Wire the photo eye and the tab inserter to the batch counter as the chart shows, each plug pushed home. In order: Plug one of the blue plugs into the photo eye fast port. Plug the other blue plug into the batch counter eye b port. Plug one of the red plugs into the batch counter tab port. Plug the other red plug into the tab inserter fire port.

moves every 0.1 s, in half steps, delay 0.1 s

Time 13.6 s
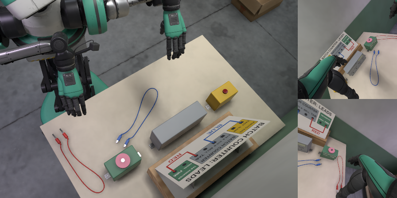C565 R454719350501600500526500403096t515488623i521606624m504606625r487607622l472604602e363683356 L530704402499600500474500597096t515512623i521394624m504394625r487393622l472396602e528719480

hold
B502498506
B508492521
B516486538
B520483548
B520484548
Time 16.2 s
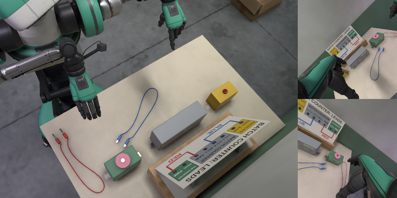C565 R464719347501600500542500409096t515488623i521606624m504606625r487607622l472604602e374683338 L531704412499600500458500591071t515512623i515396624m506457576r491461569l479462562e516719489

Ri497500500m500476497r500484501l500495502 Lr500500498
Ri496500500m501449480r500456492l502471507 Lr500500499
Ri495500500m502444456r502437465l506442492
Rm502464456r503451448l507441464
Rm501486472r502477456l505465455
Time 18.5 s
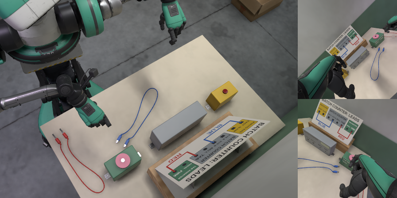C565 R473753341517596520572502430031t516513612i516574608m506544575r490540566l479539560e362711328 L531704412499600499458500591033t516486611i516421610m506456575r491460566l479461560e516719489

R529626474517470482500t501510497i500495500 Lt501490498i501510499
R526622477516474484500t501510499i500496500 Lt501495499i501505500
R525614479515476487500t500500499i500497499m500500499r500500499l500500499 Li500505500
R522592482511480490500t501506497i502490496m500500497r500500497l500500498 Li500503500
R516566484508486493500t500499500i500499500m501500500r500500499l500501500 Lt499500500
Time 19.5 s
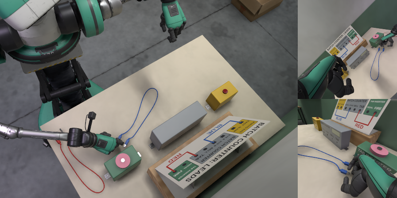C565 R482791334521588543590500456012t517527606i517565607m506543574r490540566l478539560e366736331 L531704412499600500458500591013t517474606i518435607m506457574r491460566l479461560e516719489

R505510496500502500500 Lt501499501i500498501m500500501
R512526492500506500500 Lm500500501
R515536489501506502500
R513534489501504502500
R511530494500504500500t500501500i500499500
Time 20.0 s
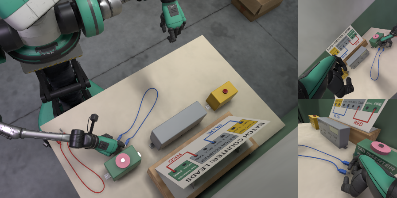C565 R484796333522588542589500454012t517528606i518566607m507543575r490540566l478539560e368738332 L531704412499600500458500591012t518472607i518433608m506457574r491460566l479461560e516719489

R508526497t501505498i501495498m500500498r500500498l501500499
R503518497t500502500i500499500m500500499r500500499l501500500
Rt501506498i501495498m500500498r500500498l500500498
Rt500499501i500501501m500500501r500500501l500500501
Rt500501500i500498500m499500500r500501500l500501500
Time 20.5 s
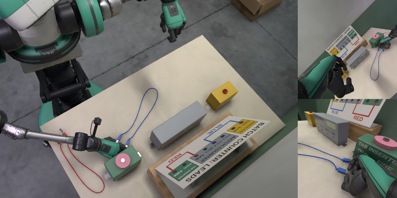C565 R486802332523588542588500452006t518532605i518562606m507543573r490540565l479539558e371741334 L531704412499600500458500591012t518472607i518433608m506457574r491460566l479461560e516719489

Rt500504499i500495499m500500497r500501498l500501498
Rt500503499i500495499r500500497l501500497
Rt500504499m500500497r500500497l501500497
R500496500t500504499i500496499m500500497r500500497l501501498
R500486500t500499502i500500502m500500504r500500504l500499503
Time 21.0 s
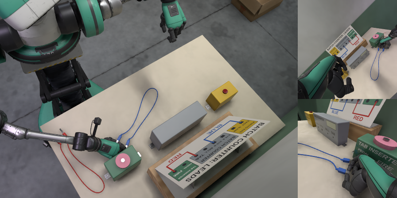C565 R486802332523588542588500452000t518535604i519558606m506543570r490541562l479540556e371741334 L531704412499600500458500591012t518472607i518433608m506457574r491460566l479461560e516719489

R500476500t500499502l500499504
R500466500t500501500i500499500m500500504r500500503l500499503
R500458500t501508496i502492496m500501498r500500498l500501498
R500458500t501512494i502489494m500500497l501500497
R500466500t500500502i500500502m500500502r500500501l500500501e497478492
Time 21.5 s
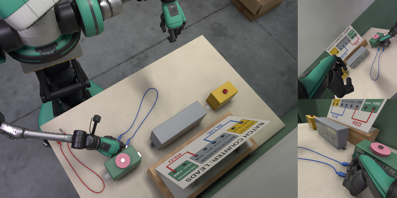C565 R486794332523588542588500452000t518539604i520554605m507543572r490540564l479540558e370737333 L531704412499600500458500591012t518472607i518433608m506457574r491460566l479461560e516719489

R500480500t499499503i499499503
Rt499500503
Rt500503501i500497501
Rt500501500i500499500
Rt501504498i501496498m500501499r500500499l500500499
R500506500t500500498i500499498
